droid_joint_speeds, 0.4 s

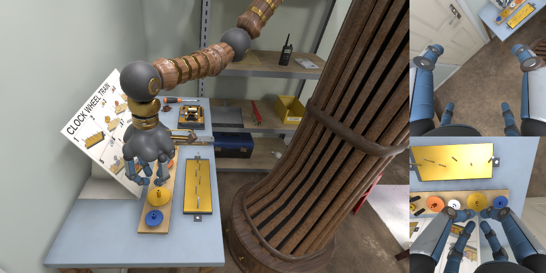R joints 0 33 -40 70 21 -94 13, 695 31 113, 1 2 -100, 91 40 2, 24, tips 0 -22 179, 21 0 179, 0 21 178, -21 0 178. L joints 101 50 -46 132 84 -115 86, 427 566 582, 49 -16 -86, -27 -96 2, 195, tips 0 110 179, 110 0 179, 0 -110 179, -110 0 179. Torso joints 576. Camera 720 447 575, -31 -73 -61, -94 35 6

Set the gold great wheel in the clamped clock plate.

[-0.08, -0.02, 0.05, -0.05, -0.05, 0.00, -0.03, 0.88, 0.000, 0.000, 0.000, 0.000, 0.000, 0.000, 0.000, 0.000, 0.000, 0.000, 0.000, 0.000, 0.00, 0.00, 0.00, 0.00, 0.00, 0.00, 0.00, 0.00, 0.000, 0.000, 0.000, 0.000, 0.000, 0.000, 0.000, 0.000, 0.000, 0.000, 0.000, 0.000, -0.002]
